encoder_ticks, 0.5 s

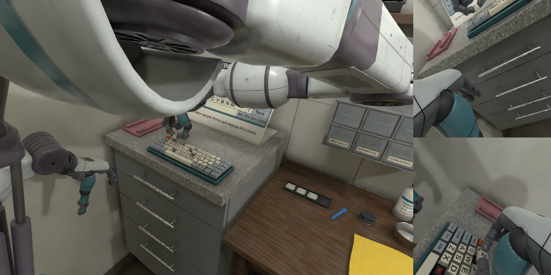R joints 82 37 -99 110 64 -40 9, 547 50 913, 1 0 -100, 33 95 0, 3, tips 24 40 133, 27 73 135, 9 55 90. L joints -30 19 -9 137 -5 -60 22, 292 200 782, 2 2 -100, -100 1 -2, 119, tips 22 14 152, 30 -130 154, 6 -130 154. Torso joints 560. Base. Camera -162 -305 1332, 84 28 -47, 35 -93 7
2977,2471,919,3302,2774,1591,2146,3,24,40,133,27,73,135,9,55,90,1706,2263,1950,3610,1987,1366,2294,119,22,14,152,30,-130,154,6,-130,154,560,0,0,2048

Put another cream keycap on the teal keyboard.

2968,2471,920,3299,2764,1593,2159,2,24,41,133,27,73,135,9,54,91,1706,2263,1950,3610,1987,1366,2294,119,21,14,152,30,-130,154,6,-130,154,560,0,0,2048
